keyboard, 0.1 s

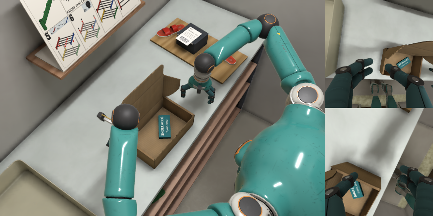R 146 1074 798, -2 99 10, 99 4 -16, 95, tips 0 -56 146, 12 55 147, -12 56 147. L -135 916 517, -18 94 29, 50 -17 85, 26, tips 0 22 145, 12 -21 147, -12 -21 147. Base. Camera 1195, 0 82 57, 100 0 0

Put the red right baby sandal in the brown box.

R> d15 w18 k1 e2 L> r1 s2 x1
